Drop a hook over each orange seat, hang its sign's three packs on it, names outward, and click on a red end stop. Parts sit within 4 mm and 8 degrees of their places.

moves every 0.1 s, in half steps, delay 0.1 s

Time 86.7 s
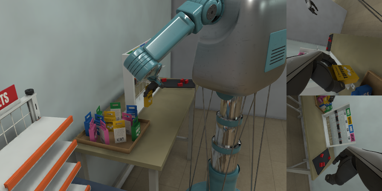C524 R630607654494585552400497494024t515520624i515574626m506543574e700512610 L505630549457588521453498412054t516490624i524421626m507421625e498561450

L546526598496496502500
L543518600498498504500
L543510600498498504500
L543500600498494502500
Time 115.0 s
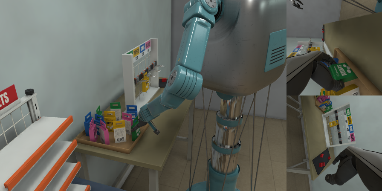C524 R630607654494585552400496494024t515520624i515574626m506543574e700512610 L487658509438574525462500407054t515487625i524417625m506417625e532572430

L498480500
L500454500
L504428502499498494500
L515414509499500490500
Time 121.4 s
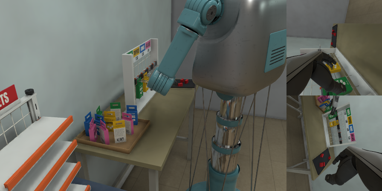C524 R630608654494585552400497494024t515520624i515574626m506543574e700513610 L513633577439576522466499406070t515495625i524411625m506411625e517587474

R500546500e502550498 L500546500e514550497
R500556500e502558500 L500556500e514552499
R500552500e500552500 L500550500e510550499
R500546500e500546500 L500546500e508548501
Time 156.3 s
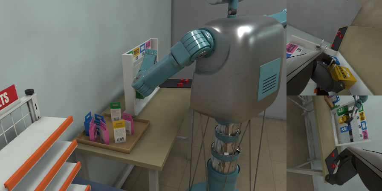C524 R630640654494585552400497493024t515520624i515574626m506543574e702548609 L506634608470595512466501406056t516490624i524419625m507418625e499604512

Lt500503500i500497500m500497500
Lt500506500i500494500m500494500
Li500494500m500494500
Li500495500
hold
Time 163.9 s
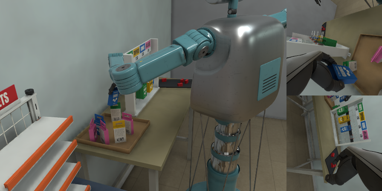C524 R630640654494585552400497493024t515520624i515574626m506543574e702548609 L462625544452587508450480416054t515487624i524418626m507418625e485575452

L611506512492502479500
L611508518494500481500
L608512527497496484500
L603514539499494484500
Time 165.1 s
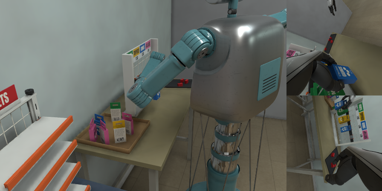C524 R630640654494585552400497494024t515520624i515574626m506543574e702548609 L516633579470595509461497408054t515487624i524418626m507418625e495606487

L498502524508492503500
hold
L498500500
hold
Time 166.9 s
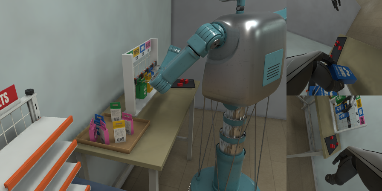C524 R654640692494585552400496494024t515520624i515574626m506543574e725548646 L539633623467594512465500406054t515487624i523418626m507418625e520609530

hold
hold
hold
hold
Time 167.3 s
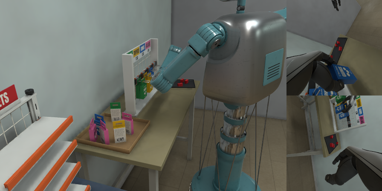C524 R654640693494585552400497494024t515520624i515574626m506543574e726548647 L540633623467594512465500406054t515487624i523418626m507418625e521609532

hold
hold
L481500506
L465500513
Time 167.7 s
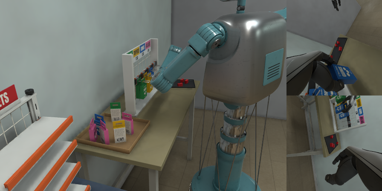C524 R654640693494585552400497494024t515520624i515574626m506543574e726548647 L540633623467594512465500406054t515487624i523418626m507418625e521609532

L452500518500500498500
L450500518
L452500516500498498500
L459498514
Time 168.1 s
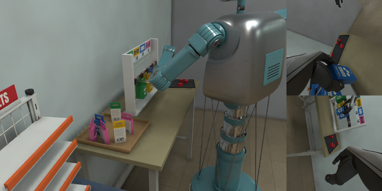C524 R654640693494585552400497494024t515520624i515574626m506543574e726548648 L531633627468594512465501406054t515487624i523418626m507418625e519606532

L465500513
L467500513
L463500515
L456500516
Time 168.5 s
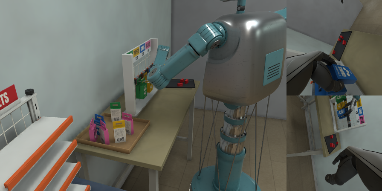C524 R654640693494585552400497494024t515520624i515574626m506543574e726548648 L523634630469594512466501406054t515487624i523418626m507418625e517604533

L461502513
L473502510t501495500m499503500
L488502505
hold
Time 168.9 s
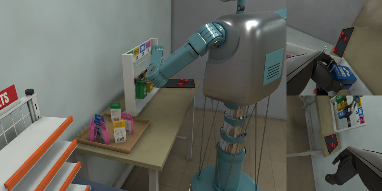C524 R654640693494585552400497494024t515520624i515574626m506543574e726548648 L515634632469594512466501406054t515487624i523418626m507418625e515602535

hold
Lt500496500i500502500m500502500
Lt500499500i500501500m500501500
Lt500501500i500499500m500499500
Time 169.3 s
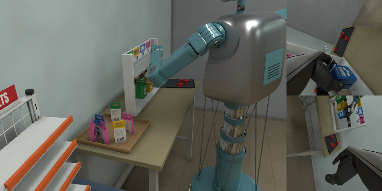C524 R654640693494585552400497494024t515520624i515574626m506543574e726548648 L515634633469594512466501406054t515487624i523418626m506418625e515602535

Lt500501500i500498500m500498500
Lt500502500i500498500m500498500
Lt500502500i500497500m500497500
Lt500506500i500494500m500494500
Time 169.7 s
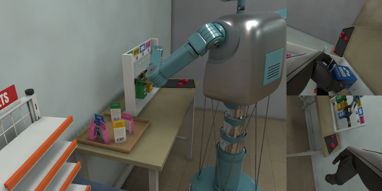C524 R654640693494585552400497494024t515520624i515574626m506543574e726548648 L515634633469594512466501406057t515489624i523417626m506417625e515602535

Lt500506500
hold
hold
hold
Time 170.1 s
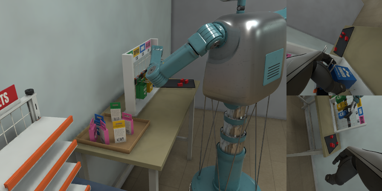C524 R654640693494585552400497494024t515520624i515574626m506543574e726548648 L515634633469594512466501406069t515495624i524411626m506411625e515602535

hold
L519496492
L544494484
L564492476
L577490471498500500500t501501500i500499500m500499500
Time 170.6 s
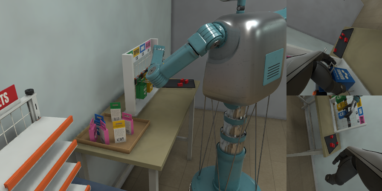C524 R654640693494585552400497494024t515520624i515574626m506543574e726548648 L519633631469594512466501406069t515495624i524411626m506411625e516603534

L571494464492492501500
L558504455484484503500
L536522437478478504500
L515538419478474504500
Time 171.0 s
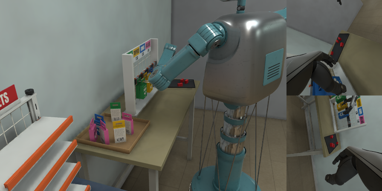C524 R654640693494585552400497494024t515520624i515574626m506543574e726548648 L533632623467594505471495404071t515496624i524410626m506410625e519606533

L498548407480472504500
L486550404482472504500
L478550406484472505500
L472548407486470505500
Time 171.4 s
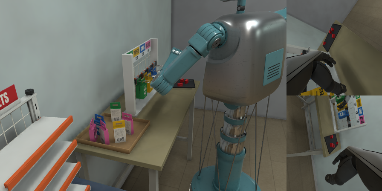C524 R654640693494585552400497494024t515520624i515574626m506543574e726548647 L534641604465592485491480402071t515496624i524410626m506410625e521609523

L466544407489468507500
L462540406491468509500
L458536408491468509500
L452530409493466511500
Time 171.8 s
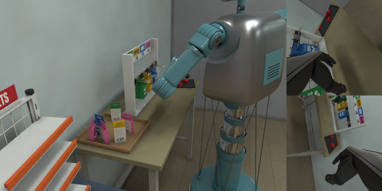C524 R654640693494585552400497494024t515520624i515574626m506543574e726548647 L527651583466589469514473405071t515496624i524410626m506410625e522607507

L446522409495464514500
L442514409495464514500
L437504412497466516500
L433494416497466516500
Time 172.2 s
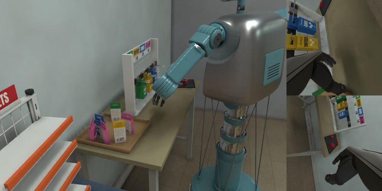C524 R654640693494585552400497494024t515520624i515574626m506543574e726548647 L516656563468585457540471413071t515496624i524410626m506410625e521599493

L431482420499466516500e479430460
L428472423501466516500
L426462427503468514500
L426456429505470512500
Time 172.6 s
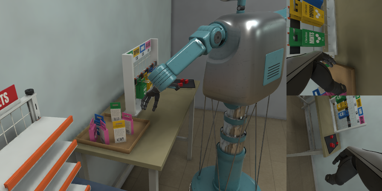C524 R654640693494585552400497494024t515520624i515574626m506543574e726548648 L502652546471581449563477426071t515496624i524410626m506410625e517584484

L426450433507472513500
L425448437509474513500
L427452441515474511500
L432460448519476510500
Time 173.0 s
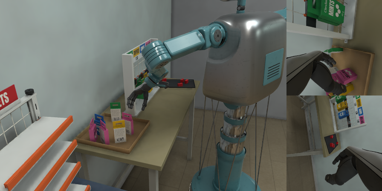C524 R654640693494585552400497494024t515520624i515574626m506543574e726548648 L486642531474581448579487440071t515496624i524410626m506410625e512558481

L453482462519482508500
L474504478516488505500
L491510491510494503500
hold
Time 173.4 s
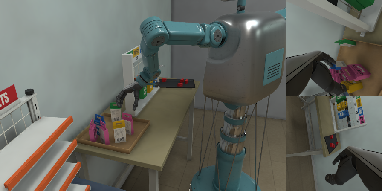C524 R654640693494585552400497494024t515520624i515574626m506543574e726548648 L476638523476586455587499451071t515496624i524410626m506410625e511541484

hold
L500500500
L500504500
L500516500
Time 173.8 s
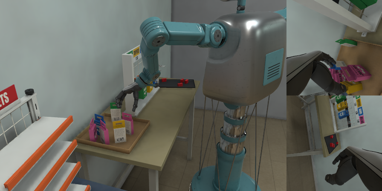C524 R654640693494585552400497494024t515520624i515574626m506543574e726548648 L475639523476587457587500451071t515496624i524410626m506410625e511541484

L500530500
L500548498
L500560500
L500558500500500502500
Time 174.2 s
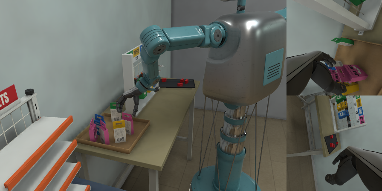C524 R654640693494585552400497494024t515520624i515574626m506543574e726548648 L475647523476587456587500451071t515496624i524410626m506410625e511548482

L500550500t500497500i500501500m500503500
L500540500t500495500i500503500m500505500
L500530500
L502518500i500503500
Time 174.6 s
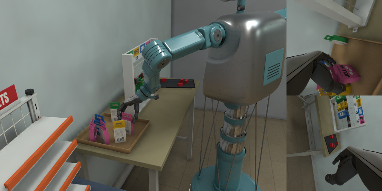C524 R654640693494585552400497494024t515520624i515574626m506543574e726548648 L475657523475586456587500451065t516493624i524412626m506413625e513562480

Lt500497500i500500499
L500500500t500495500i500501500m500503500
Lt500498500i500503500
Lt500496500i500506500m500505500
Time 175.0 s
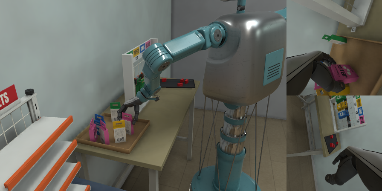C524 R654640693494585552400497494024t515520624i515574626m506543574e726548648 L475658523475586456587500451059t516489624i523413625m506416625e513565480

Lt499500500m500505500
Li500505500m501500500
Li500505500m500499500
Li500501500
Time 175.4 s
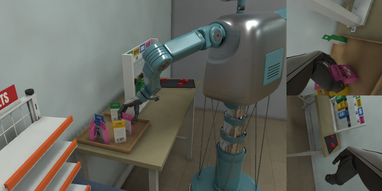C524 R654640693494585552400497494024t515520624i515574626m506543574e726548648 L475658523475586456587500451056t515490624i524419625m506418626e513564480

Lt500495500i500501500m500503499
Lt501493500m500504499
Li500502500
Li500503500m500503500
hold
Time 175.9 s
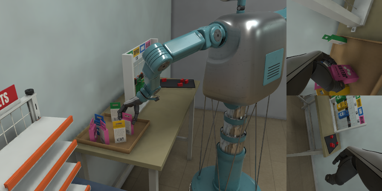C524 R654640693494585552400497494024t515520624i515574626m506543574e726548648 L475658523475586456587500451054t515488624i524419625m506419625e513564480

hold
hold
hold
L498500500
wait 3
L500480500
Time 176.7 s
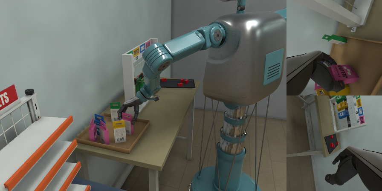C524 R654640693494585552400497494024t515520624i515574626m506543574e726548648 L475658523475586456587500451054t515489625i524420626m506419625e513564480

L500458500498500498500
L508434503493498493500
L521426508487496487500
L551448516482498478500
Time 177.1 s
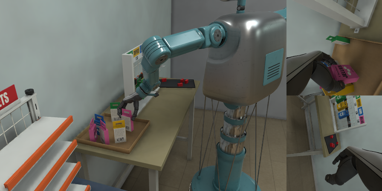C524 R654640693494585552400497494024t515520624i515574626m506543574e726548648 L476650523477586454588498452054t516489625i524420626m506419625e511556481

L576480529480502474500
L591508540482510476500
L592522552486516481500
L587524562489522483500
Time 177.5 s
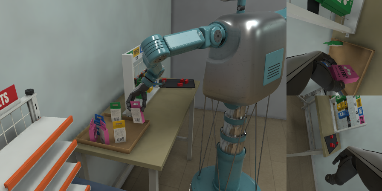C524 R654640693494585552400497494024t515520624i515574626m506543574e726548648 L490644528489582444584478451054t516489625i524420626m506419625e512559481

L582520571493528485500
L577514579497532488500
L573508585499534490500
L566502590501536492500
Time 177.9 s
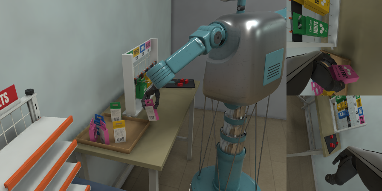C524 R654640693494585552400497494024t515520624i515574626m506543574e726548648 L508648543487580441571466438054t516489625i524420626m506419625e517586485

L560496594503538494500
L556490595504538496500e508556575
L552486597506538499500e505546579
L548482597506538499500
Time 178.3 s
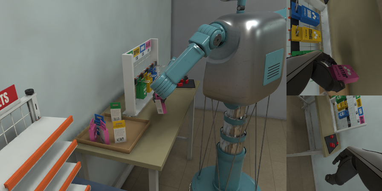C524 R654640693494585552400497494024t515520624i515574626m506543574e726548648 L521647563475581448550464421054t516489625i524420626m506419625e520602500

L544480598508536499500
L540478598510534501500
L539478600510534501500
L537478600510532501500
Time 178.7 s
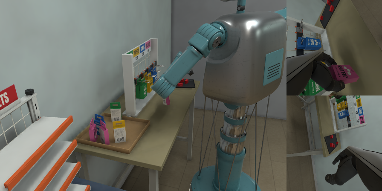C524 R654640693494585552400497494024t515520624i515574626m506543574e726548648 L530643584462584461527469409054t516489625i524420626m506419625e522609518

L535478599510532501500
L531480601512532503500
L529480601512530503500
L527480601512528501500
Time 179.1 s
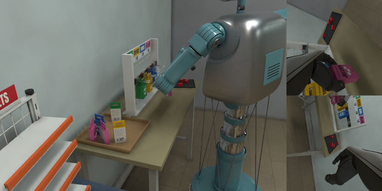C524 R654640693494585552400497494024t515520624i515574626m506543574e726548648 L537639606454585477504476403054t516489625i524420626m506419625e525611535

L527482603514528501500
L523484604514528501500
L517486604516526501500e505482557
L505490601518524500500
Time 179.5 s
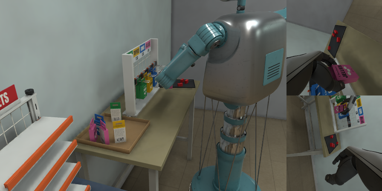C524 R654640693494585552400497494024t515520624i515574626m506543574e726548648 L542635628449586494485484402054t516489625i524420626m506419625e527609549

L494494594518524496500
L480496573517520493500
L472498546515514493500
L478500520
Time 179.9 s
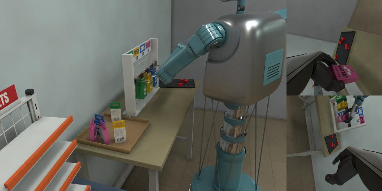C524 R654640693494585552400497494024t515520624i515574626m506543574e726548647 L542633649451586513468496405054t516489625i524420626m506419625e527606557

L490500505504502498500
L498500500
hold
L500500500
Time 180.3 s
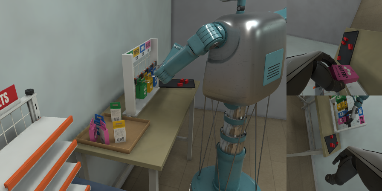C524 R654640693494585552400497494024t515520624i515574626m506543574e726548647 L539633652453587518465500406054t516489625i524420626m506419625e526605556

hold
hold
L502502500
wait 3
L485498507
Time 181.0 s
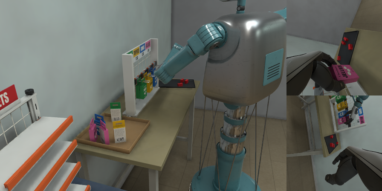C524 R654640693494585552400497494024t515520624i515574626m506543574e726548647 L540634652453587518466500406054t516489625i524420626m506419625e526605556

L471496514500500502500
L465496513
L469498511
L461500515
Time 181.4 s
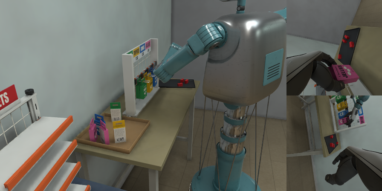C524 R654640693494585552400497494024t515520624i515574626m506543574e726548647 L535633654452586517466500406054t516489625i524420626m506419625e525604557

L450500520
L444500521
L448500520
L459500514
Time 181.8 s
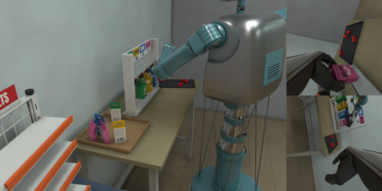C524 R654640693494585552400497494024t515520624i515574626m506543574e726548647 L525633657452586517466500406054t516489625i524420626m506419625e523601558

L473502510
hold
L498500502
hold
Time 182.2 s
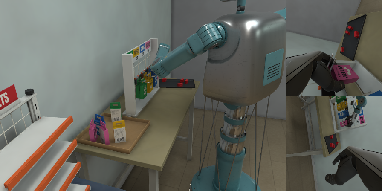C524 R654640693494585552400497494024t515520624i515574626m506543574e726548647 L519634660452586517466500406054t516489625i524420626m506419625e522599559

hold
Lt500497500i500501500m500501500
Lt501500500i500501500m500501500
Lt500501500i500499500m500499500
Lt500502500i500498500m500498500
Lt500502500i500497500m500497500
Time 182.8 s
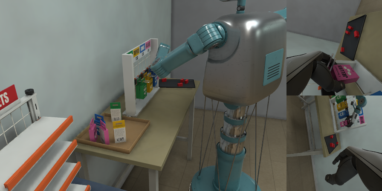C524 R654640693494585552400497494024t515520624i515574626m506543574e726548647 L519634660452586518466500406057t516490625i524418626m506418625e522599559

Lt500503500i500497500m500497500
Lt500505500i500493500m500493500
hold
Lt499503500m500496500
hold
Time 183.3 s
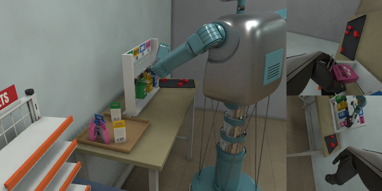C524 R654640693494585552400497494024t515520624i515574626m506543574e726548647 L519634660452586517466500406067t516494625i524412626m507413625e522599559

Lm500498500
Lm500497500
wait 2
L519498494
L541496486m499497500
L564494477m500499500
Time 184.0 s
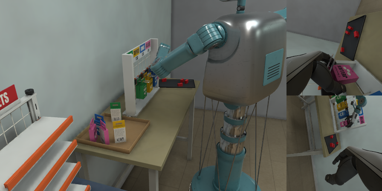C524 R654640693494585552400497494024t515520624i515574626m506543574e726548647 L520633659452586518465500406070t515496625i524411626m507410625e522599558

L577492471t500498500i500501500m500502500
L583490469t500497500m500502500
L577494467502498498500t500499500
L552504454513490493500t500498500i500501500m500501500
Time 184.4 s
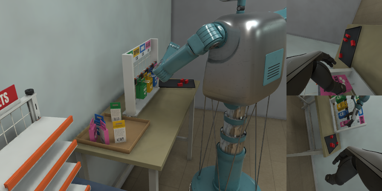C524 R654640693494585552400497494024t515520624i515574626m506543574e726548647 L535632653452586518466500406068t515495625i524411626m506411625e525604557

L524518436521484488500t500495500i500503500m500503500
L497528417523480488500t500499500i500501500m500501500
L480536406521478490500t500501500e500530380
L472540401519476494500t500503500i500499500e503520374
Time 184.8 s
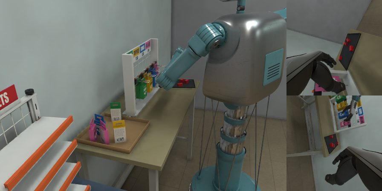C524 R654640693494585552400497494024t515520624i515574626m506543574e726548647 L542635641456587524476514404063t515491625i524413626m506413625e527612542

L468538401516476497500
L467538401514476499500
L462536402512476499500
L462534402512476501500
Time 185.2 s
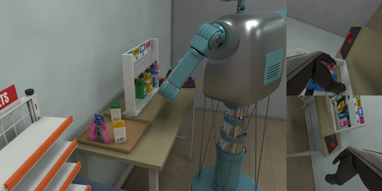C524 R654640693494585552400496494024t515520624i515574626m506543574e726548648 L535643620455585527493527404066t515494625i524413626m506412625e529615516

L462532402510474503500
L460530402508472505500e522474410
L458526402508472505500
L458522402508470505500
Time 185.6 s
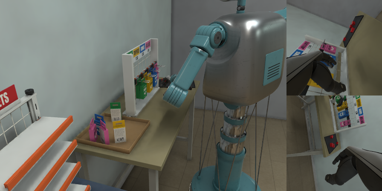C524 R654640693494585552400496494024t515520624i515574626m506543574e726548648 L527649599449582525511535407066t515494625i524413626m506412625e534611494

L458520402506468505500
L456516404505468506500
L454512404503466506500e514466451
L454508404503464506500e510466459
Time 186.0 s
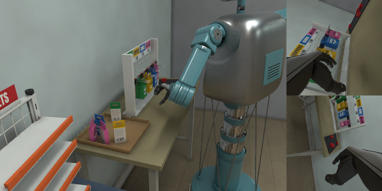C524 R654640693494585552400496494024t515520624i515574626m506543574e726548648 L518653578442580517529540413066t515494625i524413626m506412625e539603479

L454502406502462504500
L454498408500460504500
L452492409500460504500
L449488413500460502500
